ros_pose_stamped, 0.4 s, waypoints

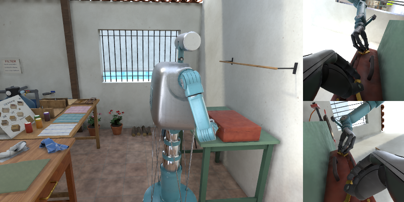R 363 90 78, 60 45 -66, -1 83 56, 8, tips 16 34 124, 21 59 125, 4 56 124. L 364 294 77, 60 -45 -66, 0 83 -56, 7, tips 16 -34 125, 21 -58 126, 4 -54 125. Base. Camera -255 -1202 682, 8 96 -27, 100 -8 0
right_pose: {position: {x: 0.3629, y: 0.0896, z: 0.0776}, orientation: {x: 0.089, y: 0.907, z: 0.280, w: 0.303}}
right_gripper: {position: 0.0082}
right_thumb: {thumb_x: 0.0158, thumb_y: 0.0343, thumb_z: 0.1237}
right_index: {index_x: 0.0211, index_y: 0.0589, index_z: 0.1249}
right_middle: {middle_x: 0.0037, middle_y: 0.0563, middle_z: 0.1243}
left_pose: {position: {x: 0.3637, y: 0.2945, z: 0.0767}, orientation: {x: -0.093, y: 0.907, z: -0.279, w: 0.303}}
left_gripper: {position: 0.0075}
left_thumb: {thumb_x: 0.0164, thumb_y: -0.0337, thumb_z: 0.1246}
left_index: {index_x: 0.0210, index_y: -0.0578, index_z: 0.1265}
left_middle: {middle_x: 0.0041, middle_y: -0.0545, middle_z: 0.1252}
base: {forward: 0.0000, left: 0.0000, turn_left: 0.000}

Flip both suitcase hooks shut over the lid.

right_pose: {position: {x: 0.3638, y: 0.0821, z: 0.0851}, orientation: {x: 0.090, y: 0.906, z: 0.280, w: 0.303}}
right_gripper: {position: 0.0000}
right_thumb: {thumb_x: 0.0155, thumb_y: 0.0408, thumb_z: 0.1217}
right_index: {index_x: 0.0204, index_y: 0.0527, index_z: 0.1233}
right_middle: {middle_x: 0.0043, middle_y: 0.0551, middle_z: 0.1234}
left_pose: {position: {x: 0.3648, y: 0.3033, z: 0.0847}, orientation: {x: -0.093, y: 0.907, z: -0.277, w: 0.304}}
left_gripper: {position: 0.0000}
left_thumb: {thumb_x: 0.0154, thumb_y: -0.0442, thumb_z: 0.1215}
left_index: {index_x: 0.0201, index_y: -0.0468, index_z: 0.1233}
left_middle: {middle_x: 0.0046, middle_y: -0.0535, middle_z: 0.1244}
